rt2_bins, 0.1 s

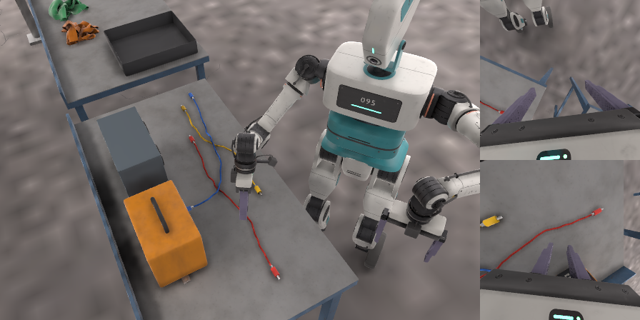R 569 -246 961, 33 9 -94, 86 39 34, 36. L 516 242 1042, 0 0 -100, 0 100 0, 128. Base. Camera 1212 156 2093, -56 -35 -75, -48 88 -5

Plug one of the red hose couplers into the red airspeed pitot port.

0 117 112 128 112 133 149 183 128 128 128 128 128 128 0 128 128 128
